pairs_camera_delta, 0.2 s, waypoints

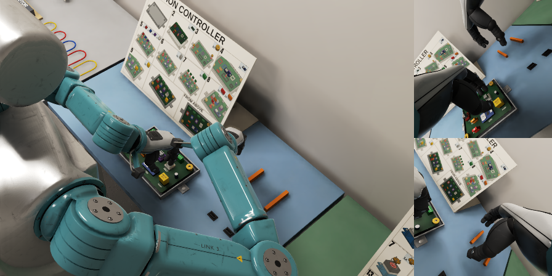R 47 56 1227, -1 62 78, 49 -68 55, 71, tips 15 4 124, 21 90 126, 4 89 125. L -108 64 1255, -1 60 80, -77 51 -39, 25, tips 15 -26 124, 21 -66 125, 4 -66 125. Base. Camera 1917, 1 -63 -78

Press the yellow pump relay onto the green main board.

R: position x=+0 y=+0 z=+0 grip=+1 thumb thumb_x=+0 thumb_y=+0 thumb_z=+0 index index_x=+0 index_y=+0 index_z=+0 middle middle_x=+0 middle_y=+0 middle_z=+0 | L: position x=+1 y=-15 z=-18 rotation rx=+0.1 ry=-0.2 rz=+0.0 grip=+31 thumb thumb_x=+0 thumb_y=+17 thumb_z=+0 index index_x=+0 index_y=-18 index_z=+0 middle middle_x=+0 middle_y=-18 middle_z=+0
